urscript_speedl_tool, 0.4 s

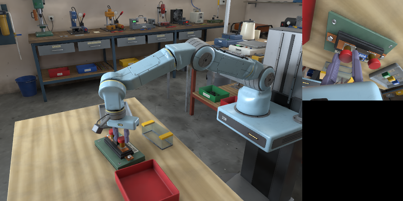R -127 469 711, 1 100 -1, -95 1 32, 28. Base. Camera 1399, -1 42 91, 100 2 0

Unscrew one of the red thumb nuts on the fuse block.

speedl(in_tool([0.024, -0.009, -0.003, 0.01, 0.00, -2.00]), a=5)
rq_move(254)
set_base([0.000, 0.000, 0.000])
